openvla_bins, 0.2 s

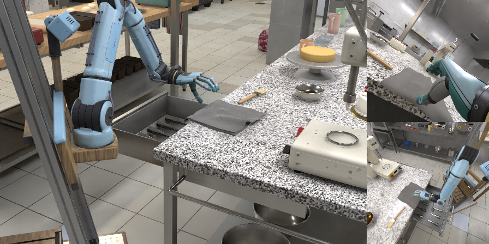R 102 -116 1842, 63 77 5, 65 -49 -58, 80, tips 15 -1 125, 21 94 126, 4 95 125, -13 95 122, -27 92 108. Camera 889, 2 -91 -42

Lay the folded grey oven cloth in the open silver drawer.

113 122 129 125 134 130 213 128 128 128 128 128 128 128 128 128 128 128 128 128 128 128
